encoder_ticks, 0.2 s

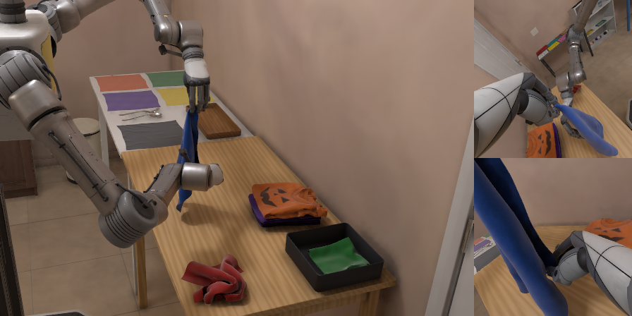R joints 33 38 -65 106 45 -24 65, 536 39 911, -30 73 -62, 93 37 0, 0, tips 18 47 132, 24 60 134, 7 60 134, -11 57 131. L joints 97 63 -97 127 101 -27 -8, 526 49 1147, 1 -8 -100, -9 99 -9, 0, tips 18 -48 132, 25 -60 135, 6 -59 135, -11 -55 131. Torso joints 848. Base. Camera 267 -1480 1747, 23 87 -44, 97 -23 4
2422,2478,1306,3251,2560,1781,2786,0,18,47,132,24,60,134,7,60,134,-11,57,131,3155,2761,948,3498,3197,1741,1960,0,18,-48,132,25,-60,135,6,-59,135,-11,-55,131,848,0,0,2048

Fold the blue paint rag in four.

2420,2478,1307,3253,2558,1779,2787,0,18,59,127,23,51,131,7,57,133,-11,58,131,3156,2763,948,3500,3195,1742,1962,0,19,-61,126,23,-50,131,6,-55,133,-11,-55,131,849,0,0,2048
